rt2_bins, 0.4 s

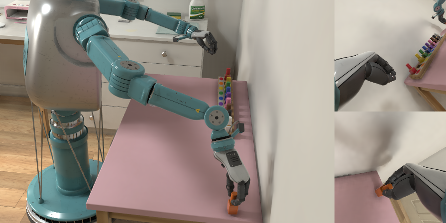R 359 -834 818, 0 -1 -100, 7 -100 1, 14, tips 15 31 125, 21 60 126, 5 61 125. L 709 47 863, 31 -64 -71, -31 64 -71, 0, tips 14 -43 124, 21 -53 125, 4 -49 125. Base. Camera -112 -1529 1560, 31 81 -51, 94 -34 3

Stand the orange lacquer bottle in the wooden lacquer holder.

0 128 128 128 128 128 128 228 128 124 127 128 131 127 128 123 128 128 128 128 128 128 128 255 128 128 128 128 128 128 128 128 128 128 128 128
